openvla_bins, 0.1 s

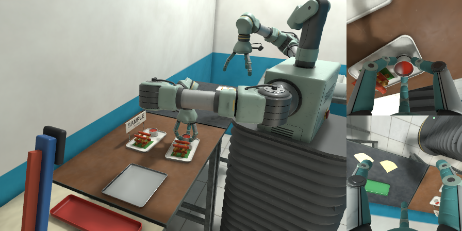R 357 -245 1368, 0 91 42, -63 33 -71, 142, tips 0 -82 147, 71 41 147, -71 41 147. L 62 101 1191, -1 91 42, 29 -40 87, 36, tips 0 25 146, 23 -13 146, -23 -13 146. Base. Camera 628, 1 -91 -42

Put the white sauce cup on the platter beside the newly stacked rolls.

128 128 128 128 128 128 255 128 128 128 128 128 128 128 128 128 129 129 128 128 128 128 38 128 128 128 128 128 128 128 128 128 128 128 128
